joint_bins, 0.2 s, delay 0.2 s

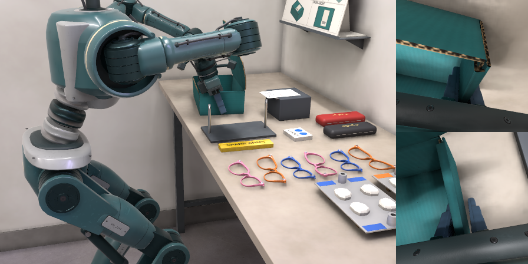R joints 97 4 -106 99 -105 82 -66, 433 33 23, 33 -11 -94, -30 -95 1, 22. L joints 110 54 -124 108 83 -52 37, 505 247 30, 34 -12 -93, 31 95 -1, 10. Torso joints 256. Base. Camera -207 -1229 484, 37 85 -36, 91 -40 -1

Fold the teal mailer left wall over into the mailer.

128 129 129 127 130 128 127 111 127 127 128 128 126 129 129 20 128 128 128 128
